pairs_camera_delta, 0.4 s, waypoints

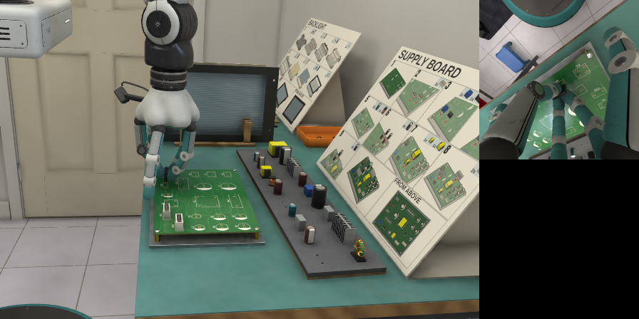R -128 19 828, -8 93 37, 98 2 17, 2, tips 0 -8 146, 89 -29 145, 6 8 147, -6 7 147, -90 -29 145. Base. Camera 376, 7 -93 -36

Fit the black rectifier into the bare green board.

position x=+0 y=+3 z=+1 rotation rx=-0.6 ry=-2.3 rz=-2.3 grip=+4 thumb thumb_x=+0 thumb_y=+21 thumb_z=-14 index index_x=+0 index_y=+0 index_z=+0 middle middle_x=-11 middle_y=-15 middle_z=-13 ring ring_x=+13 ring_y=-18 ring_z=-14 little little_x=+0 little_y=+0 little_z=+0
